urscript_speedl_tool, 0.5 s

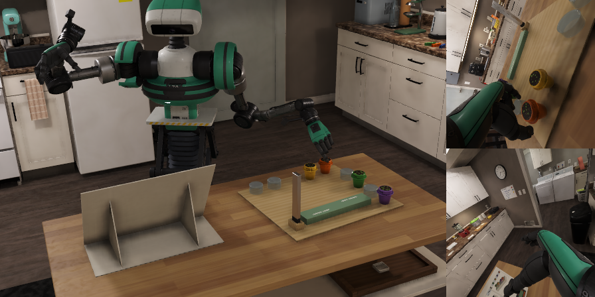R -539 442 1703, 42 53 -74, -88 2 -48, 96, tips 15 -12 123, 21 106 124, 4 106 125, -13 107 122, -28 104 102. L 368 899 1998, 41 91 0, -4 2 100, 44, tips 15 -7 125, 15 -87 126, 6 -44 74, -10 -40 66, -21 -39 60. Base. Camera 983, -2 39 92, 100 4 0

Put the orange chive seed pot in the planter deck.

speedl(in_tool([0.000, 0.000, 0.000, 0.00, 0.00, 0.00]), a=5) # right
rq_move(0) # right
set_thumb([0.000, 0.000, 0.000]) # right
set_index([0.000, 0.000, 0.000]) # right
set_middle([0.000, 0.000, 0.000]) # right
set_ring([0.000, 0.000, 0.000]) # right
set_little([0.000, 0.000, 0.000]) # right
speedl(in_tool([0.010, 0.000, 0.024, 0.00, 0.00, 0.00]), a=5) # left
rq_move(165) # left
set_thumb([0.000, -0.007, 0.000]) # left
set_index([0.000, 0.015, 0.000]) # left
set_middle([0.000, 0.000, 0.000]) # left
set_ring([0.000, 0.000, 0.000]) # left
set_little([0.000, 0.000, 0.000]) # left
set_base([0.000, 0.000, 0.000])
